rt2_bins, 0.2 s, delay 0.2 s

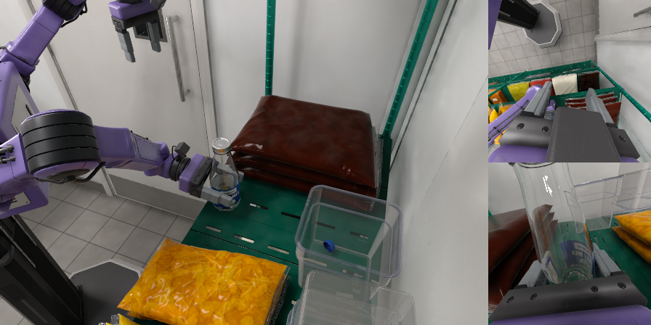R 555 -330 1072, 73 -65 -21, -66 -75 0, 75. L 453 0 1307, 0 0 -100, 91 41 0, 68. Camera 378 -842 1649, 28 68 -68, 92 -40 -2

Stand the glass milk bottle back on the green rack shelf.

0 129 127 123 128 128 127 79 128 128 128 128 128 128 71
